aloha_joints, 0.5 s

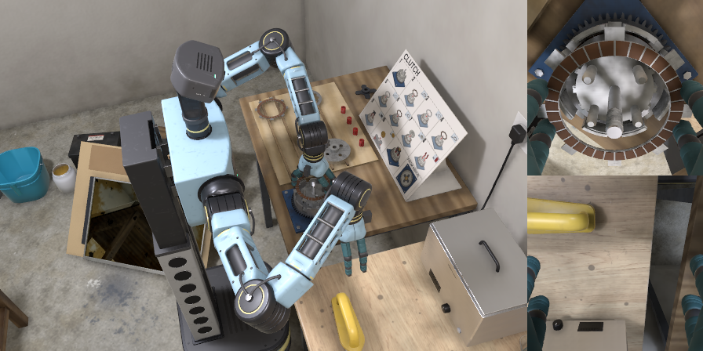R joints -6 93 33 123 -72 110 128, 340 -360 252, 0 0 -100, 0 100 0, 112, tips 19 -66 131, 19 66 131, -19 66 131, -19 -66 131. L joints 111 9 -108 106 -73 71 46, 352 -42 111, -1 0 -100, 71 -71 0, 100, tips 19 57 131, 19 -59 132, -19 -59 132, -19 58 132. Torso joints 702. Base. Camera 70 -996 1335, 9 64 -76, 97 -23 -8
[1.941, 0.155, -1.880, 1.854, -1.269, 1.241, 0.804, 0.89, 0.019, 0.057, 0.131, 0.019, -0.059, 0.132, -0.019, -0.059, 0.132, -0.019, 0.058, 0.132, -0.102, 1.628, 0.573, 2.147, -1.252, 1.925, 2.226, 1.00, 0.019, -0.066, 0.131, 0.019, 0.066, 0.131, -0.019, 0.066, 0.131, -0.019, -0.066, 0.131, 0.702, 0.000, 0.000, 0.000]

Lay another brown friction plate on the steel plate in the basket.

[1.925, 0.155, -1.899, 1.859, -1.291, 1.220, 0.809, 0.76, 0.019, 0.051, 0.132, 0.019, -0.050, 0.134, -0.019, -0.050, 0.134, -0.019, 0.050, 0.134, -0.102, 1.628, 0.573, 2.146, -1.252, 1.925, 2.225, 1.00, 0.019, -0.066, 0.131, 0.019, 0.066, 0.131, -0.019, 0.066, 0.131, -0.019, -0.066, 0.131, 0.702, 0.000, 0.000, 0.000]
